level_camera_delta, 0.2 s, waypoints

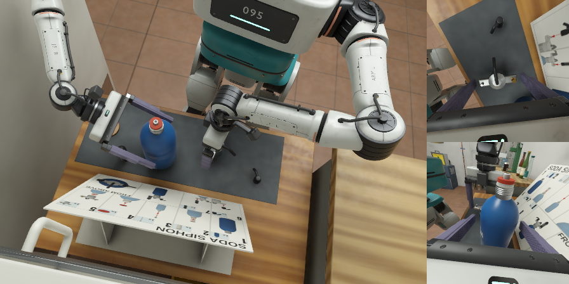R -66 822 334, 89 37 -27, -29 0 -96, 128. L 92 883 352, 0 100 0, -42 0 -91, 128. Base. Camera 931, 9 92 38, 100 -10 0

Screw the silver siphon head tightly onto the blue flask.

R507503498500500500500 L500500500500500500500 B500500500
